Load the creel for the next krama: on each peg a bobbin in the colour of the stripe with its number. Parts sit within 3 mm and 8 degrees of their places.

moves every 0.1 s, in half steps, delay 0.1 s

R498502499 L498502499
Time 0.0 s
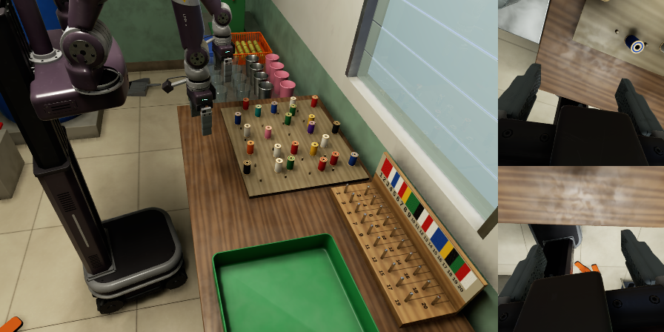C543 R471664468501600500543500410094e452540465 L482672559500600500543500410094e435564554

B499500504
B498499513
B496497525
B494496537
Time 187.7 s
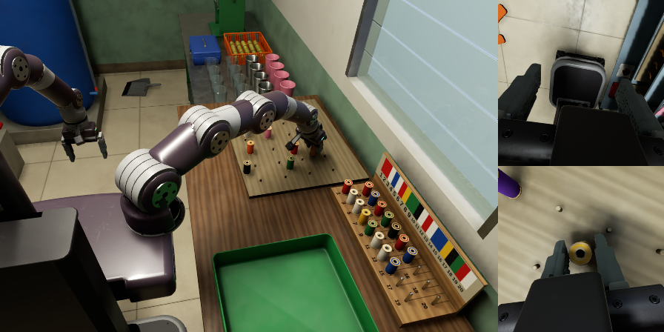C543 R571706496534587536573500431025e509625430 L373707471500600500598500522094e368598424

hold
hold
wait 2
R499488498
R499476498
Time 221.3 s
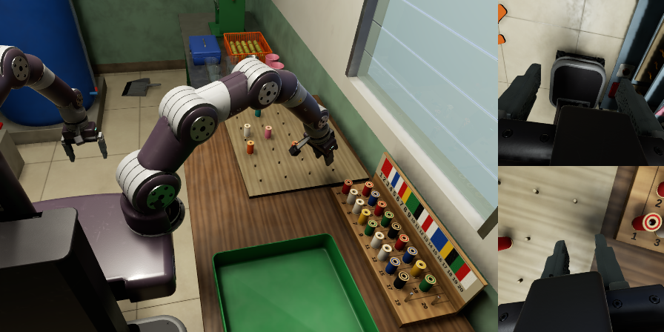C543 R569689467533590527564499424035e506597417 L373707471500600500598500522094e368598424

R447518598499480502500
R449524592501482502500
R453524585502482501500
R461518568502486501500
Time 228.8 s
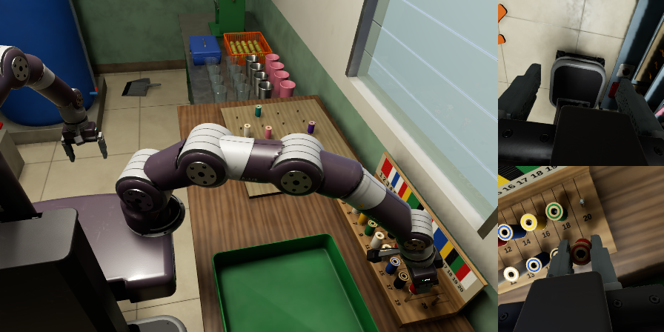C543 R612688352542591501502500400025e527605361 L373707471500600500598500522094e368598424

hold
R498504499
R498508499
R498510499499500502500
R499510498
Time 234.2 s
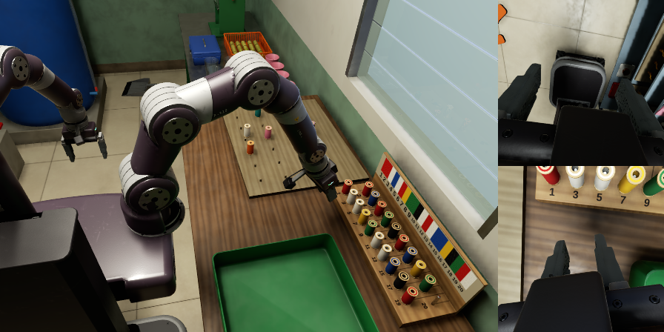C543 R565689428540590520552496415034e503583398 L373707471500600500598500522094e368598424

R439502600504476499500
R438500602504476499500
R438500602504476499500
R439500600504476499500
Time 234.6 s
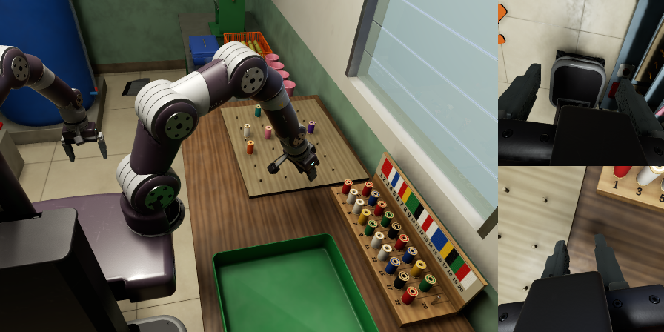C543 R553689448537589528565497424034e497584407 L373707471500600500598500522094e368598424

R438500602504476499500
R438500604504478501500
R438500602504478501500
R436502601502478501500
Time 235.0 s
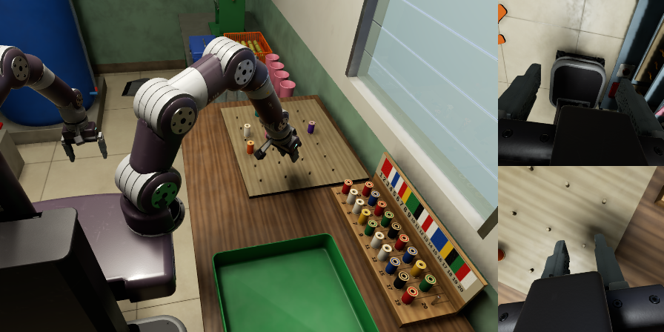C543 R540689469531588536577498436034e492586416 L373707471500600500598500522094e368598424

R439500600504480499500
R439500598504480499500
R439502598504480501500
R438506595502480501500
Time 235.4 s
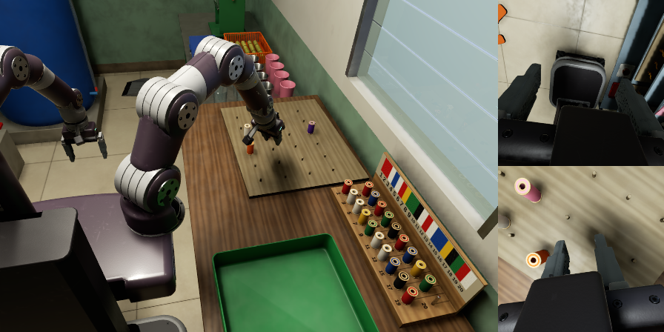C543 R526689493525587542587499450034e486590426 L373707471500600500598500522094e368598424

R440514594502482501500
R443522591504484501500
R449524584504484501500
R454522573502486501500
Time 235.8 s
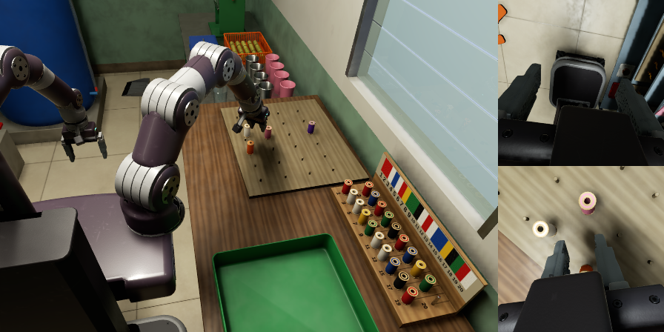C543 R514693512519587545592500461034e482600436 L373707471500600500598500522094e368598424

R465512555502490501500
R476504535502494501500
R489502518502496501500
hold
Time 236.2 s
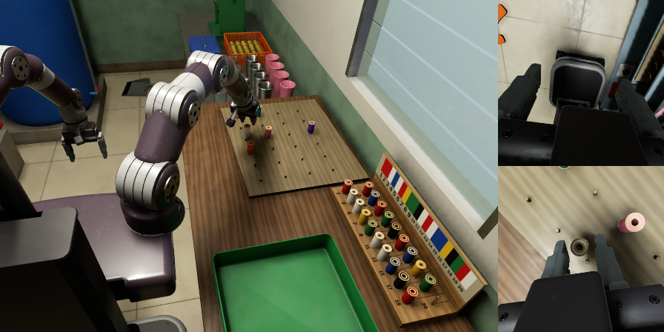C543 R508695521517587547594500466034e479605440 L373707471500600500598500522094e368598424

hold
hold
R499500498
hold
R499500496
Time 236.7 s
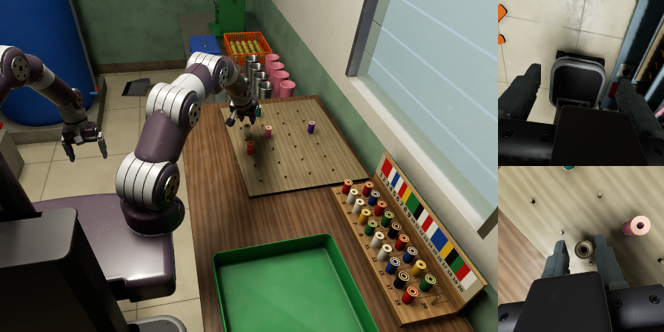C543 R508695521516587547594500466034e479605440 L373707471500600500598500522094e368598424

hold
hold
R499510498
R501522498
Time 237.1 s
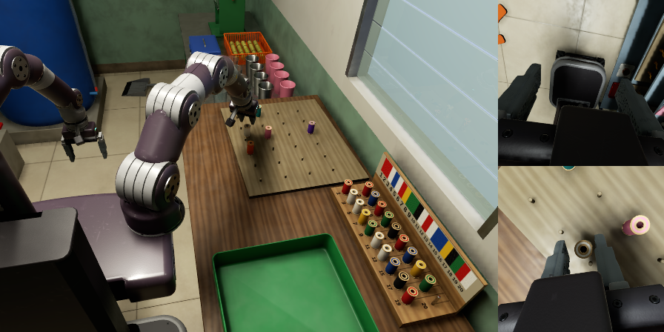C543 R508696521516587547594500466034e480606440 L373707471500600500598500522094e368598424

R501534498
R501538498
R499534498
R499524498
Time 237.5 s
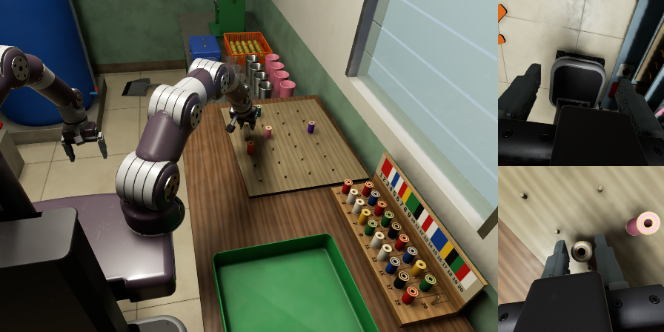C543 R508704521516587547594500466034e480611442 L373707471500600500598500522094e368598424

R499514498
hold
R499502498
R499502498501500498488
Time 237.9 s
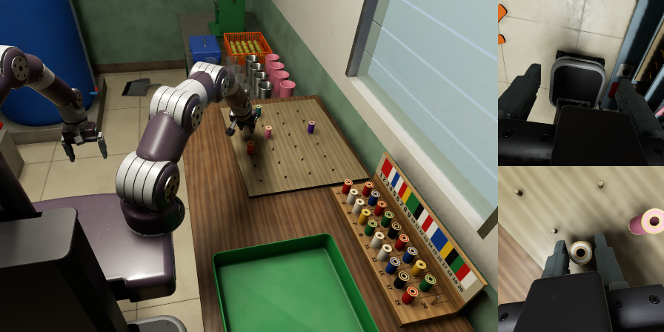C543 R508705521516587547594500466034e480613442 L373707471500600500598500522094e368598424

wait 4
R501500498500500500496
hold
hold
hold
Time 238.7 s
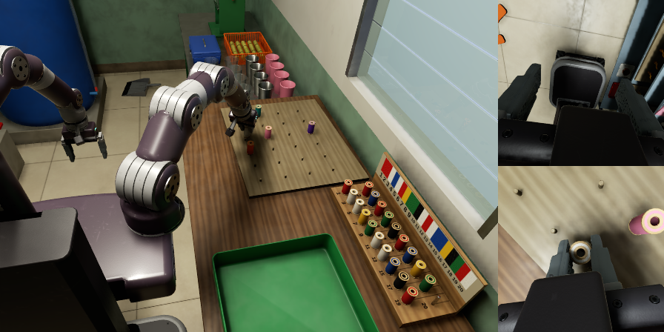C543 R508705521517587547594500466025e480613442 L373707471500600500598500522094e368598424

hold
R499488498
R499476498
R499462498
R501450496
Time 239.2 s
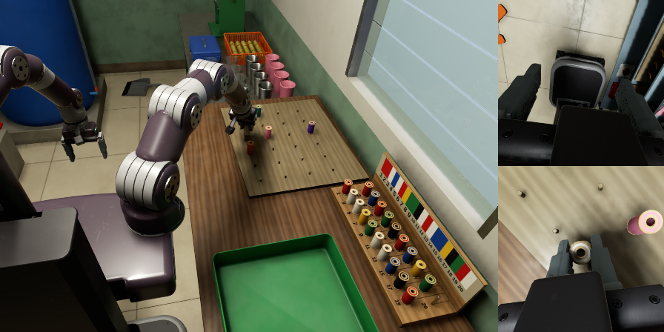C543 R508699521517586547594500466025e480609441 L373707471500600500598500522094e368598424

R505438489500502500500
R514432479499504502500
R528442458499508502500
R544460435500512500500
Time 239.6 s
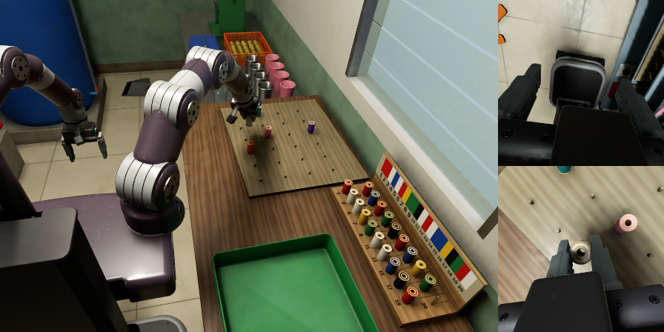C543 R512687516518587547593500463025e480598436 L373707471500600500598500522094e368598424

R557480418500516500500
R563494409498518499500
R564500407498520499500
R565502403498520499500
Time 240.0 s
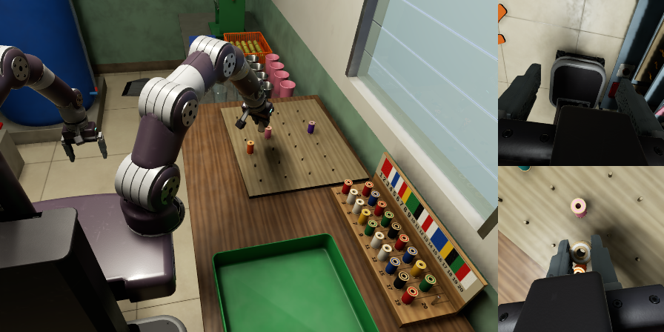C543 R524685498524586544588500452025e485589427 L373707471500600500598500522094e368598424

R567502404499520498500
R567502402499522498500
R567502404498522499500
R567500404498522499500
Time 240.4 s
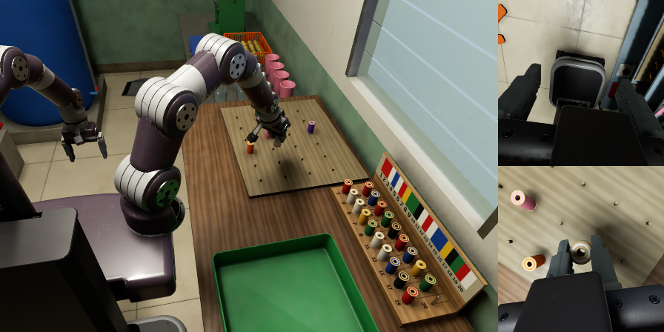C543 R540685476532587539578499438025e491585418 L373707471500600500598500522094e368598424

R567502402498522499500
R570502400498524499500
R567502402498524499500
R568502400499524498500
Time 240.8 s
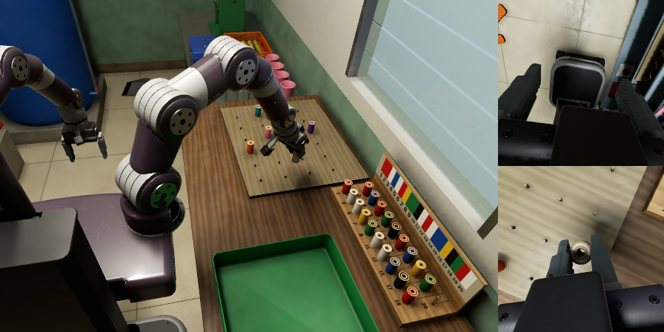C543 R552685458537587533568499427025e496583409 L373707471500600500598500522094e368598424

R568502400499524498500
R570502400498524499500
R570502400498524499500
R568500400498522499500
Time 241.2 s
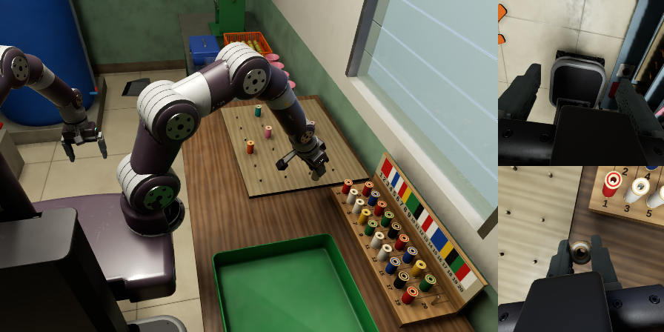C543 R568685436543587524553498415025e502583400 L373707471500600500598500522094e368598424

R566500399496522499500
R566502399497522497500
R568502398499524498500
R568500400498522499500
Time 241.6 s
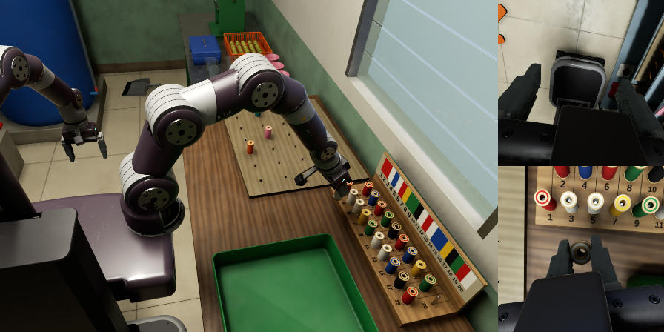C543 R581685418546587517541496409025e509585392 L373707471500600500598500522094e368598424

R565502401498522499500
R565502403498522499500
R565502401498520499500
R565500401499520498500
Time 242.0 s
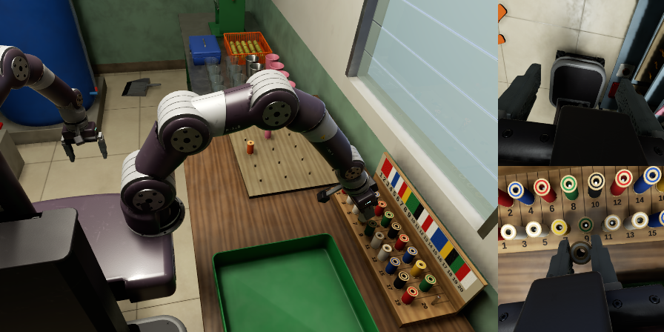C543 R595685398548588509526496404025e516589383 L373707471500600500598500522094e368598424

R564502405499518498500
R565502403498518499500
R564500405501516498500
R562500407502516499500
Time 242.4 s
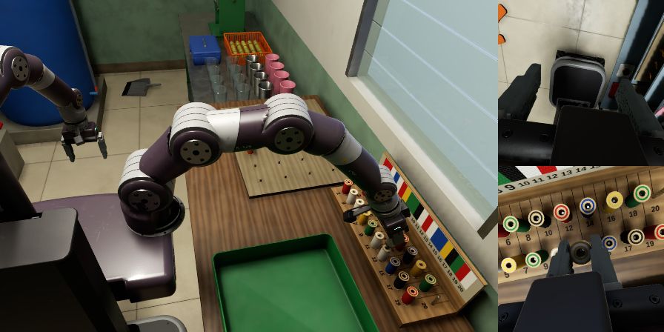C543 R609685378548587503514496401025e523597375 L373707471500600500598500522094e368598424

R562502405502514499500
R562504405503512497500
R560510414505510497500
R553516425505508497500
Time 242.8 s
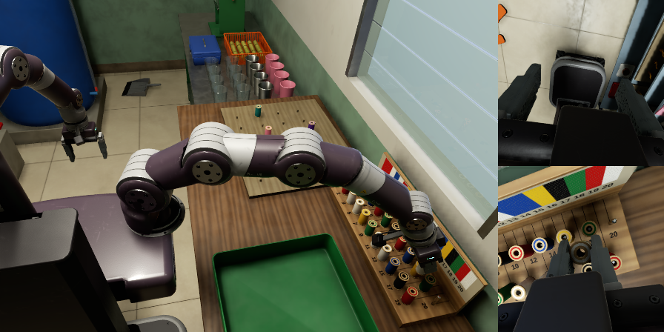C543 R624686357549587501504499400025e530610365 L373707471500600500598500522094e368598424

R540516442503506497500
R527510460
R512506476
hold
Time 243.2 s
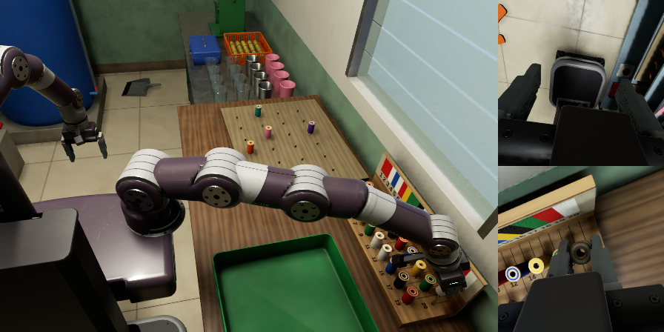C543 R629688350550587501502500400025e533624360 L373707471500600500598500522094e368598424

hold
hold
R500500500
hold
R498506499
